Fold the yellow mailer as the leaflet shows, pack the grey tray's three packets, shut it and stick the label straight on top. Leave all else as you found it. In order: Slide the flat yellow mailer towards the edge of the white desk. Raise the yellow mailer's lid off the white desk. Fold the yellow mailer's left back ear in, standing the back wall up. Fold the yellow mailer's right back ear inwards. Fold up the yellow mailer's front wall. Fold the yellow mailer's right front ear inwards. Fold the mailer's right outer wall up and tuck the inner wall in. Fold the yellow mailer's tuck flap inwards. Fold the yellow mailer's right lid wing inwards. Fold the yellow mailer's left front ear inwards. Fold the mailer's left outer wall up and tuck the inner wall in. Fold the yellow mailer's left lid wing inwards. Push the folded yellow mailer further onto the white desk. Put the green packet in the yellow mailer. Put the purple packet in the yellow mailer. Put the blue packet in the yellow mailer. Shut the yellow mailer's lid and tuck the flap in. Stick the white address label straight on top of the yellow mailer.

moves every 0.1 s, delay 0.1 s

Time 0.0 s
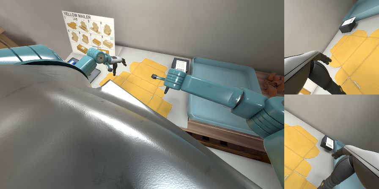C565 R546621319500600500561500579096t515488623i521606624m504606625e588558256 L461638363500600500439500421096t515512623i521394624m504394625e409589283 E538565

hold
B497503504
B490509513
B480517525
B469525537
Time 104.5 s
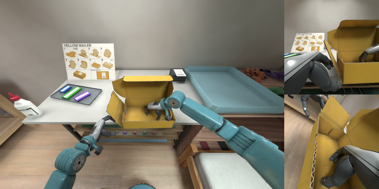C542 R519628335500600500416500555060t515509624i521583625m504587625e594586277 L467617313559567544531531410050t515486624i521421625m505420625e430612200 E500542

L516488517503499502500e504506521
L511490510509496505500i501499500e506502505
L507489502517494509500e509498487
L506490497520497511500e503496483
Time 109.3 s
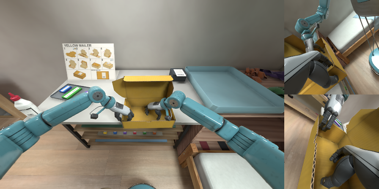C542 R519628336500600501416500555061t515509624i521582625m504587625e594586277 L477620322499600500400499494019t516469623i520436624m504434623e401577276 E500542

L498508501500500499500
L497509501500500498500m500506498
L496509501500500497500
L496509501500500496500
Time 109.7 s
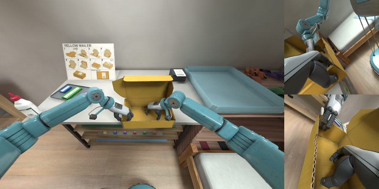C542 R519628336500600501416500555061t515509624i521583625m504587625e594586277 L476620322502600501400502495018t516467622i520435624m504434623e400577276 E500542

L496508501499500494500t503476490i500517494
L496508501499500493500
L496507501500500492500t502478492i500518494m500507498
L496507501500500492500
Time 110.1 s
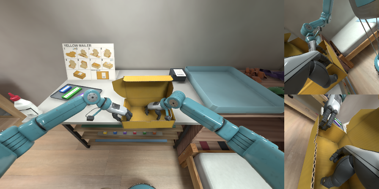C542 R519628335500600500416500555061t515509624i521583625m504587625e594586277 L476620322512599501401512495017t516465621i521434624m504433623e397578273 E500542

L497506501500500492500m500509497
L497506501500500493500
L498505501500500493500t502481493i499520493m501510496
L499504501500500492500
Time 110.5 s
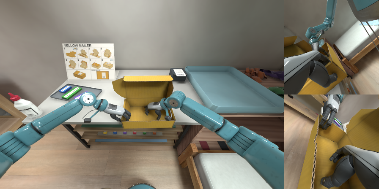C542 R519628335500600500416500555061t515509624i521583625m504587625e594586277 L475620322522597502403523495014t516462621i521434625m504433624e396580269 E500542

L500504501500500494500
L501503501t502480493i500519493m500510497
hold
L502502501500500499500t502482493m500508497
